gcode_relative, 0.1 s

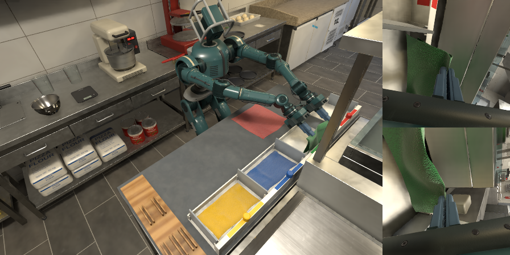R 797 -83 145, 87 1 -50, 50 -1 87, 2. L 800 79 143, 86 -1 -50, 50 0 86, 2. Base. Camera 1039 -942 876, -62 44 -65, 64 76 -9

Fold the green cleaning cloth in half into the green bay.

T1 G91 G1 X0.0 Y0.1 Z-3.5 A0.0 B0.0 C0.0 S4.9
T2 G91 G1 X0.0 Y0.0 Z-3.0 A0.0 B0.0 C0.0 S5.5
